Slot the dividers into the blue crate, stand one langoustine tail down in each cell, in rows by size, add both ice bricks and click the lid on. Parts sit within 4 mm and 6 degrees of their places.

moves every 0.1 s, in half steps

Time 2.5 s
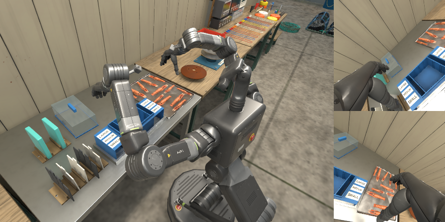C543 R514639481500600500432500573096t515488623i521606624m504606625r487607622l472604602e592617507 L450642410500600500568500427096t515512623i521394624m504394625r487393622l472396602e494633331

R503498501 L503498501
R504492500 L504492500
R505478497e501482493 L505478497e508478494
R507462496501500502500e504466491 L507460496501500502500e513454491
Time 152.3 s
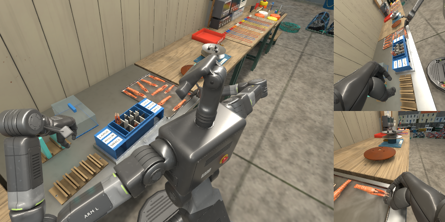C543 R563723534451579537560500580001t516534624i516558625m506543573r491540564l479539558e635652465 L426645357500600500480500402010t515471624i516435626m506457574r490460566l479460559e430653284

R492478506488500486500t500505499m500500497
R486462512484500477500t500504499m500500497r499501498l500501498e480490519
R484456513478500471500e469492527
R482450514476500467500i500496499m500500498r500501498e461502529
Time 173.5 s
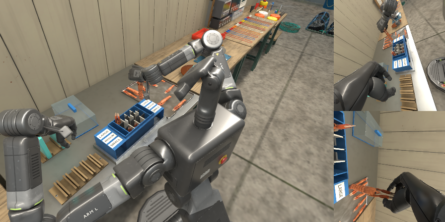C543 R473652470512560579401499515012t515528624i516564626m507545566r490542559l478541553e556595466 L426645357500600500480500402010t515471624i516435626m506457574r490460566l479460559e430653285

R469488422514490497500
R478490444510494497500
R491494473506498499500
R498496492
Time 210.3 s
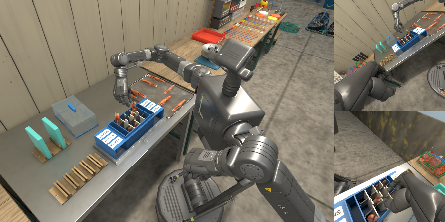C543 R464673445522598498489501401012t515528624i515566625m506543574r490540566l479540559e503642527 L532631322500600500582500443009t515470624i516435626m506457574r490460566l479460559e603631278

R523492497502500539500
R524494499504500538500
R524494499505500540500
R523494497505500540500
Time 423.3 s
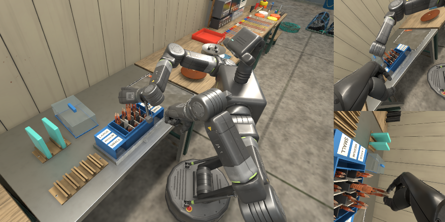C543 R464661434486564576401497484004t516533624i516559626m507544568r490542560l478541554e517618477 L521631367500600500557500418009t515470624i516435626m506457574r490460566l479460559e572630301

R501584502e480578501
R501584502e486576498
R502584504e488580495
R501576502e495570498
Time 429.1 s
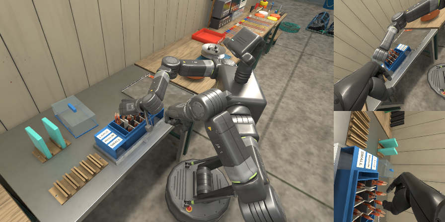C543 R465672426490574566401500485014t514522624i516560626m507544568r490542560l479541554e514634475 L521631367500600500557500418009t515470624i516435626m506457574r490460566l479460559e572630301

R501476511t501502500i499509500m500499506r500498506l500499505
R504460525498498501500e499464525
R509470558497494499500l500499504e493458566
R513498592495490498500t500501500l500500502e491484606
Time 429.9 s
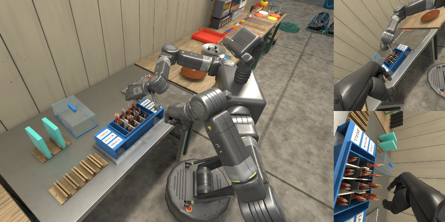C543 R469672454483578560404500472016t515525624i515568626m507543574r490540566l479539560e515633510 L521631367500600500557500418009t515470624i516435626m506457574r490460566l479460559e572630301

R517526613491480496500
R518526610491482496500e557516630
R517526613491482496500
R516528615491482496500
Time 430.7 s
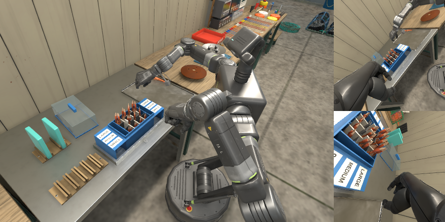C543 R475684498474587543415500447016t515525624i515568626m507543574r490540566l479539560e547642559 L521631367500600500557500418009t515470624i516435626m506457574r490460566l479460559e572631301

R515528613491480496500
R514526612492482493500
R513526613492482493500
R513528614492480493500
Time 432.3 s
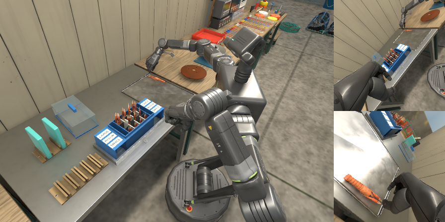C543 R486709585477597512450499413016t515525624i515568626m507543574r490540566l479539560e574648571 L521631368500600500557500418009t515470624i516435626m506457574r490460566l479460559e572631301

R501528515
hold
hold
R501498497500498500500
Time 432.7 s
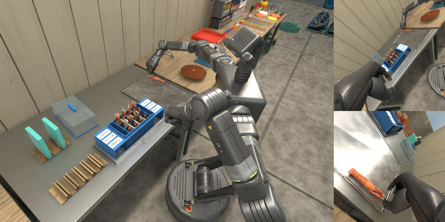C543 R486713587477597513450500413016t515525624i515568626m507543574r490540566l479539560e572650571 L521631368500600500557500418009t515470624i516435626m506457574r490460566l479460559e572631301

hold
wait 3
R499498498
R498498496
hold
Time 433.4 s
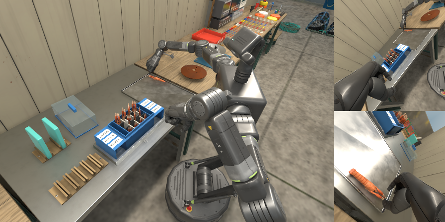C543 R486713587477597512451500413016t515525624i515568626m507543574r490540566l479539560e572650571 L521631368500600500557500418009t515470624i516435626m506457574r490460566l479460559e572631301

R496498497
hold
hold
hold
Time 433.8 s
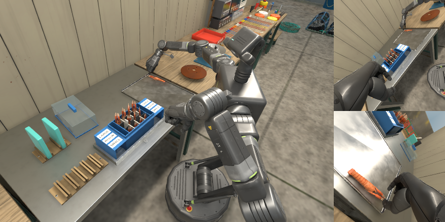C543 R485713586477597512451500413016t515525624i515568626m507543574r490540566l479539560e572650571 L521631368500600500557500418009t515470624i516435626m506457574r490460566l479460559e572631301

R500518500i500501500
R500536500
R499546498502500499500
R497540499
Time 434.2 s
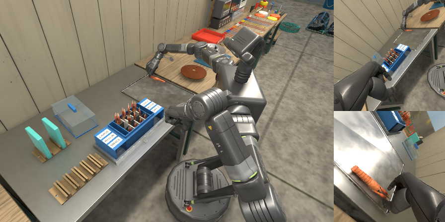C543 R485720586477597513451500413017t515525624i515569626m507543574r490540566l479539560e571652570 L521631368500600500557500418009t515470624i516435626m506457574r490460566l479460559e572631301

R499526498
hold
hold
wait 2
Rt500505500i500494500
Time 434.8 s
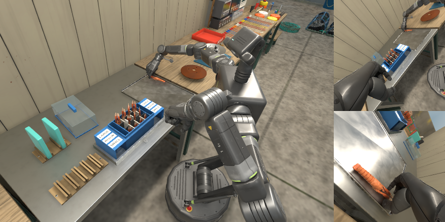C543 R485722586477597513451500413017t515525624i515569626m507543574r490540566l479539560e570654570 L521631367500600500557500418009t515470624i516435626m506457574r490460566l479460559e572631301

hold
Ri500493499
Rt500504500i501493499
Rt500501500i500496499
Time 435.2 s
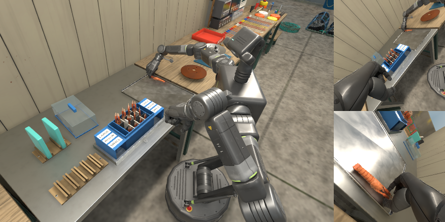C543 R485722586477597513451500413010t515528624i515564626m507543574r490540566l479539560e570654570 L521631367500600500557500418009t515470624i516435626m506457574r490460566l479460559e572631301

Rt500506498i501493498m500500499r500501499l500500498
R503498489t501507498i501493498m500500497r500500497l501500497
R512496471t500509498i501492498
R523496452t501508498m500500497r500500497l501501497
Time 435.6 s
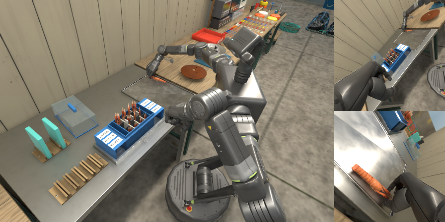C543 R486722584478597513451501413009t515529624i515562625m507543571r490540563l479539557e573653571 L521631368500600500557500418009t515470624i516435626m506457574r490460566l479460559e572631301

R530494440500496500500m500500497r500500497
R532494434498490501500m500500497l500500498
R531496437498480501500m500500497r500500497l500500498
R531498437500472500500
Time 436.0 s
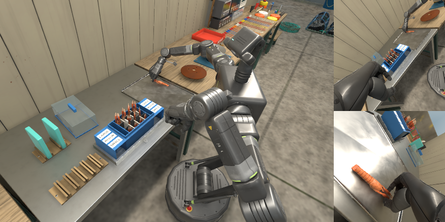C543 R493722572476596511457500410009t515529624i515562625m507543568r491540560l479540555e582650573 L522631367500600500557500418009t515470624i516435626m506457574r490460566l479460559e572631301

R531500437499466498500m500500497l500501498
R533498436499464498500r499501499e508490503
R533498436499464498500
R533498436500464500500m500501499r500501499
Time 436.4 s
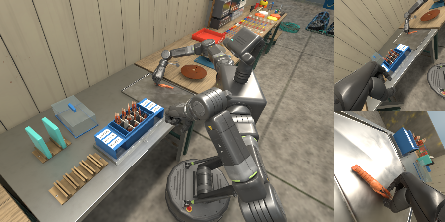C543 R499722558475597506481501402009t515529624i515562625m507543565r490541558l479541553e584648573 L521631368500600500557500418009t515470624i516435626m506457574r490460566l479460559e572631301

R533500436498462501500
R533500436497462499500
R531498437499464498500r500501499
R530500435499464498500
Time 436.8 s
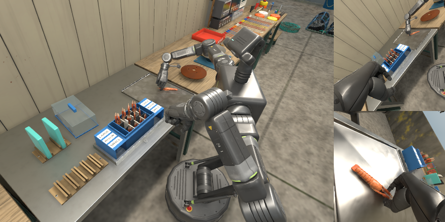C543 R506722545474597498507500400009t515529624i515562625m507544565r490541558l479541553e585648573 L521631367500600500557500418009t515470624i516435626m506457574r490460566l479460559e572631301

R529502438500466500500
R526502442500474500500
R524502450500482500500
R517502467
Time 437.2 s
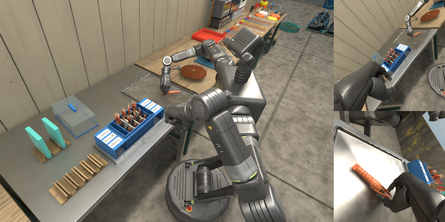C543 R512722533475597494526500403009t515529624i515562625m507544565r490542557l479541553e584649573 L521631367500600500557500418009t515470624i516435626m506457574r490460566l479460559e572631301

R508500485
R501500497499500498500
hold
hold
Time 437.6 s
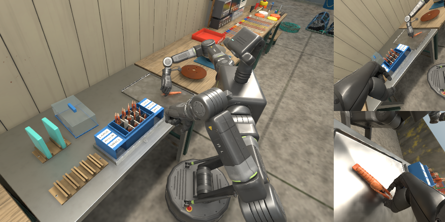C543 R513722531475597493527500404009t515529624i515562625m507544565r490542557l479541553e584649573 L522631367500600500557500418009t515470624i516435626m506457574r490460566l479460559e572631301

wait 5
Rt500504499i500496499
Rt500499500i500499500
Ri500501500
Rt500499500i500502500
Rt500498500i500503500
Rt500497500i500503500
Rt500497500i500503500
Rt500499500
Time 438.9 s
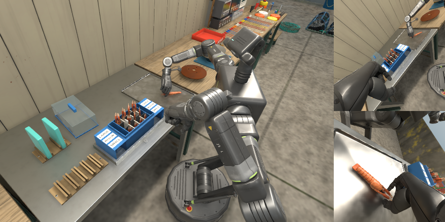C543 R513722531475597493527500404016t515525624i515567626m507544565r490542557l479541553e584649573 L521631367500600500557500418009t515470624i516435626m506457574r490460566l479460559e572631301

hold
hold
R498488501
R498468501
R500454500i500501500m500499503r500500502l500500502
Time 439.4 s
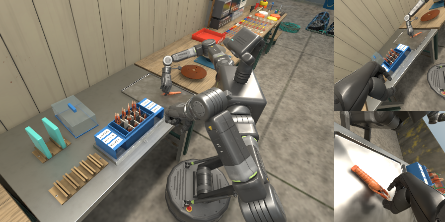C543 R513719532475597493527500404016t515525624i515568626m507544565r490542557l479541553e585648573 L521631367500600500557500418009t515470624i516435626m506457574r490460566l479460559e572631301

R500452500m499500506l500499504
R499462498m499499507r500498506
Rm500500503r500499505l500500503
Rm500500502r499500504l500500502
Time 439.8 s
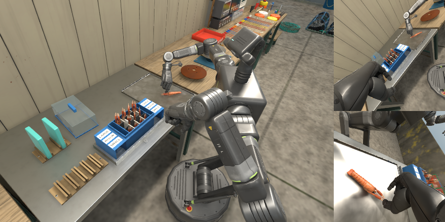C543 R513713531475597493527500404016t515525624i515569626m506543571r490541563l478540557e587647574 L522631367500600500557500418009t515470624i516435626m506457574r490460566l479460559e572631301

R498500501m500500502r500500502l500500502
Rr500500502
R498498501t500502500i500497500m500500503r500499502l501499502
R495494498503500492500t500503500i500495499m500500502l501499501
R489490497506500481500t501511498i501488497m500500499r500500499l501500499
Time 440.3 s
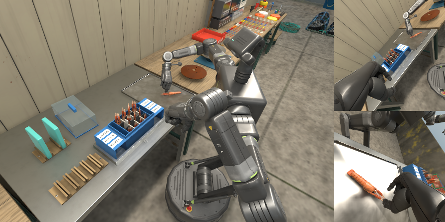C543 R513712531479598494527500404012t515527624i515566625m506543574r490540566l479539559e586647574 L522631367500600500557500418009t515470624i516435626m506457574r490460566l479460559e572631301

R484490495508500471500t500501500i500498500m500501500r500500501l500500501e442500492
R482490496510500466500t501506499i501494499m500500499r500500499l500500499e433502487
R479490495511500461500t499496501i499505501m500500501r500500501l500500501
R481492494512500458500m500500501
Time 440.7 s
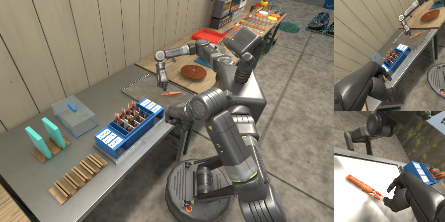C543 R510710531504600501527500404007t515531624i516562625m506543573r490540566l479539559e573648571 L521631367500600500557500418009t515470624i516435626m506457574r490460566l479460559e572631301

R481498494511500461500i499505501l500500501
R482504496512498462500
R485508497511498461500
R489512497512500462500
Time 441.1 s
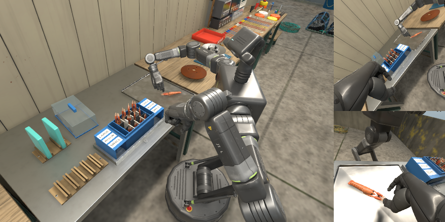C543 R508711530531595509528500404011t515528624i515566625m507544574r490540566l478539560e557650565 L521631367500600500557500418009t515470624i516435626m506457574r490460566l479460559e572631301

R492514497510500470500
R495512498507500478500
hold
hold
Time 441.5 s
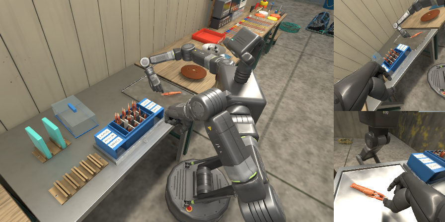C543 R508713530543589512527500404011t515528624i515566625m507544574r490540566l478539560e549653560 L521631367500600500557500418009t515470624i516435626m506457574r490460566l479460559e572631301

R501500502500500500500
hold
R500500500
hold
Re502512499
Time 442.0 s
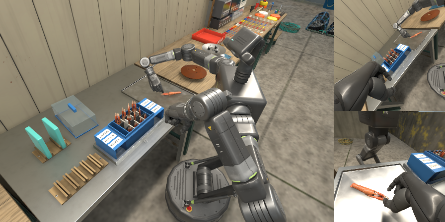C543 R508713530543589512527500404011t515528624i515566625m507544574r490540566l478539560e549653560 L521631367500600500557500418009t515470624i516435626m506457574r490460566l479460559e572631301

Re506524499
Re506530499
Re505530497
R500498500e504530495
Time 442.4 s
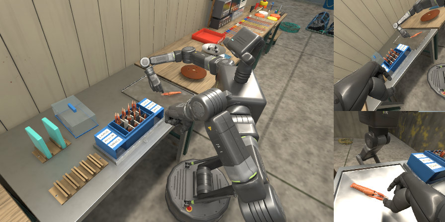C543 R508713530543589512527500404011t515528624i515566625m507544574r490540566l478539560e550658559 L521631367500600500557500418009t515470624i516435626m506457574r490460566l479460559e572631301

Re503522496
hold
hold
hold
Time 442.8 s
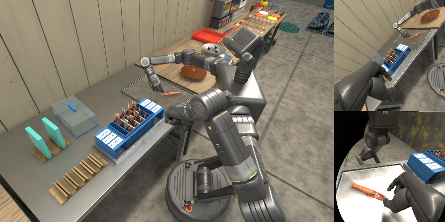C543 R508713530543589512527500404011t515528624i515566625m507544574r490540566l478539560e550661559 L521631367500600500557500418009t515470624i516435626m506457574r490460566l479460559e572631301

hold
R503518501
R503538501
R503548501
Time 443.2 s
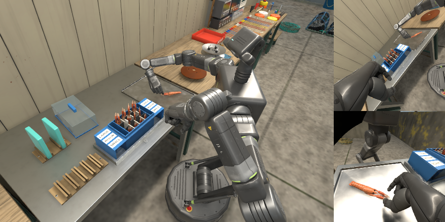C543 R508718530544589512527500404011t515528624i515566625m507544574r490540566l478539560e550663558 L521631367500600500557500418009t515470624i516435626m506457574r490460566l479460559e572631301

R500542500
R500526500
hold
hold
Rt500503500i500497500
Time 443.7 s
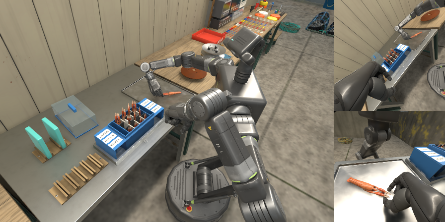C543 R508723530543589512527500404011t515528624i515565625m507544574r490540566l478539560e550665557 L521631367500600500557500418009t515470624i516435626m506457574r490460566l479460559e572631301

Rt500505500i500495500
Rt500505500
Rt500505500i501495500
Rt500504500i501495500
